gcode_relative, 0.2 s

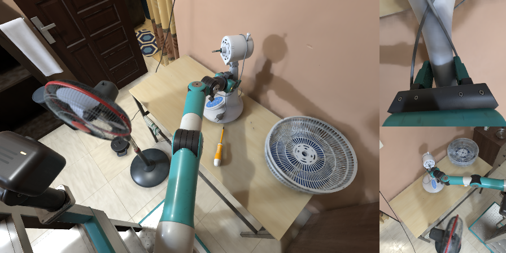R 918 273 937, 88 -1 -47, 1 100 0, 46. Camera 359 -86 1589, 31 41 -86, 74 -67 -6

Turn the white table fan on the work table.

G91 G1 X2.1 Y-1.7 Z-0.3 A0.6 B0.9 C3.7 S36.4
